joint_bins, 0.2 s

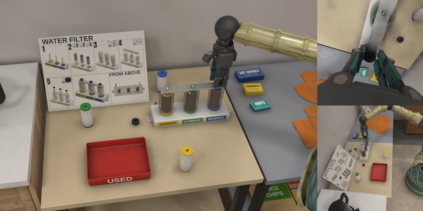R joints 132 79 53 98 98 93 -32, 651 -613 181, 0 0 -100, 77 -64 0, 34. Torso joints 564. Camera 135 426 1132, 44 -57 -70, -78 -63 2

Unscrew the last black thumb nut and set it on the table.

131 134 128 132 125 132 128 77 128
